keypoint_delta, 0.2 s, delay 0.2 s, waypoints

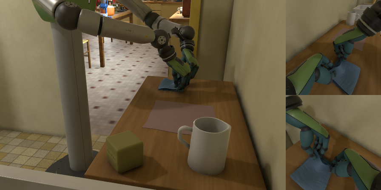R 149 375 992, -9 97 22, 97 14 -20, 0, tips 16 40 126, 22 53 127, 5 54 127, -13 47 121, -27 49 110. L 165 368 1062, -48 86 -20, -59 -14 79, 0, tips 15 -46 121, 17 -61 126, 4 -57 125, -13 -52 122, -27 -55 109. Camera 1183, 0 39 92, 100 0 0

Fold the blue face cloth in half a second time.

R500500500501501500501501499t500495498i499507499m500506498r500510500l500512500 L499501501498499503503500496t500511503i504501499m500497500r500492500l499492500
